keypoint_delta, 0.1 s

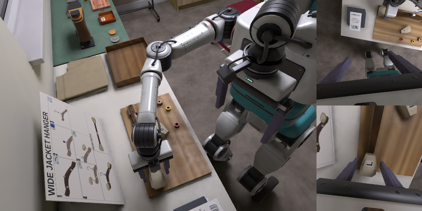R -80 760 309, 0 100 -1, 94 0 34, 72. L 165 460 319, 0 100 0, -61 0 79, 128. Base. Camera 820, -7 77 63, 100 9 0

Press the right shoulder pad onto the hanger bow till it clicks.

R501484502 L500500500 B500500500
